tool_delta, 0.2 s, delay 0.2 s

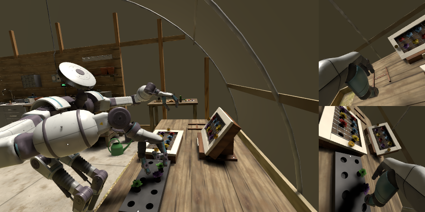R -33 350 561, 18 94 -28, 84 0 54, 38, tips 21 18 153, 22 98 154, 8 54 93. L 96 248 1265, 34 94 -2, -94 34 4, 50, tips 21 -23 154, 33 -93 154, 9 -93 154. Base. Camera 445, -1 18 98, 100 6 0

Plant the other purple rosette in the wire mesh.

R506499519500500500501t500500500i500500500m500500500 L500500500500500500501t500500500i500500500m500499500
